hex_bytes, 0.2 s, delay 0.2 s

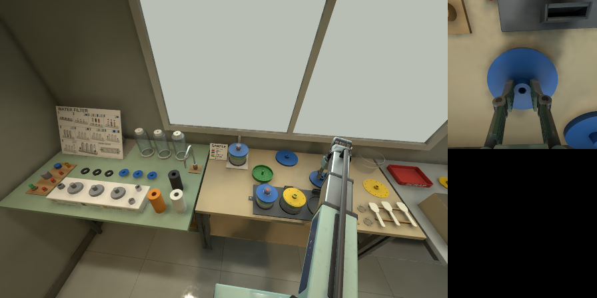R 542 771 615, 0 100 0, -99 0 13, 25. Base. Camera 801, 0 67 74, 100 0 0

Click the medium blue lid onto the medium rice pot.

826828674800800800DFA800800800
